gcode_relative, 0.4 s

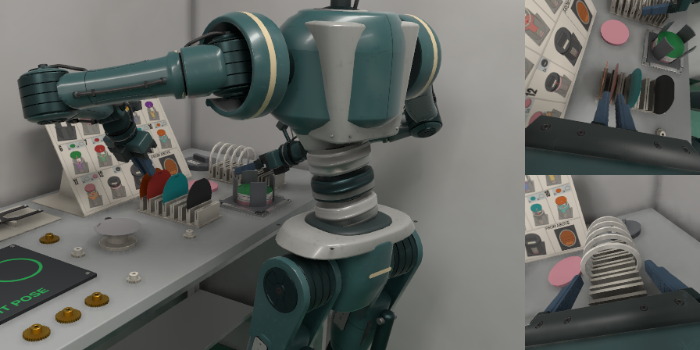R 539 -209 51, 86 31 -41, 34 -94 0, 110. L 469 165 115, 20 -56 -81, -94 -34 1, 12. Base. Camera -782 848 533, 74 -61 -29, -63 -77 4

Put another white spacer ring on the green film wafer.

T2 G91 G1 X5.1 Y-14.3 Z-20.6 A-0.1 B-0.5 C0.1 S12.0
